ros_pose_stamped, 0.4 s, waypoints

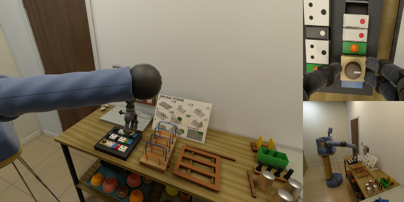R 714 -276 69, -3 2 -100, 95 31 -3, 39, tips 0 -32 176, 15 30 178, -15 30 178. Base. Camera 167 -915 738, 69 57 -45, 65 -76 2
pose: {position: {x: 0.7141, y: -0.2757, z: 0.0688}, orientation: {x: -0.589, y: -0.808, z: 0.003, w: 0.019}}
gripper: {position: 0.0394}
thumb: {thumb_x: 0.0000, thumb_y: -0.0321, thumb_z: 0.1762}
index: {index_x: 0.0152, index_y: 0.0297, index_z: 0.1778}
middle: {middle_x: -0.0152, middle_y: 0.0298, middle_z: 0.1776}
base: {forward: 0.0000, left: 0.0000, turn_left: 0.000}

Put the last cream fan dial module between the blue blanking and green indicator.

pose: {position: {x: 0.7131, y: -0.2754, z: 0.0497}, orientation: {x: -0.589, y: -0.808, z: 0.003, w: 0.019}}
gripper: {position: 0.0245}
thumb: {thumb_x: 0.0000, thumb_y: -0.0110, thumb_z: 0.1691}
index: {index_x: 0.0152, index_y: 0.0153, index_z: 0.1738}
middle: {middle_x: -0.0152, middle_y: 0.0149, middle_z: 0.1735}
